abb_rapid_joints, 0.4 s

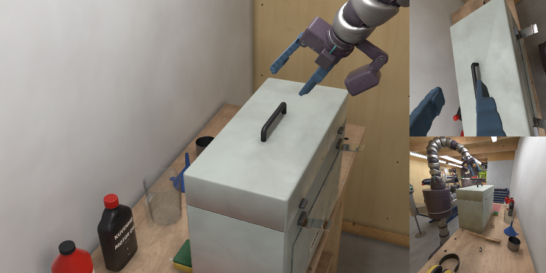R joints -32 -1 -14 29 -5 18 -47, 449 115 521, 48 -32 -82, -86 2 -51, 71. Torso joints 429. Camera 173 1185 1061, 39 -76 -52, -90 -43 -5
MoveAbsJ [-32.3,-0.8,-14.4,28.8,-4.6,17.8,-46.8], vmax, fine, tool0;
g_MoveTo 70.7;
Set_torso [429.1];

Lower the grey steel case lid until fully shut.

MoveAbsJ [-29.1,-0.7,-12.4,26.0,-4.8,22.2,-52.1], vmax, fine, tool0;
g_MoveTo 116.0;
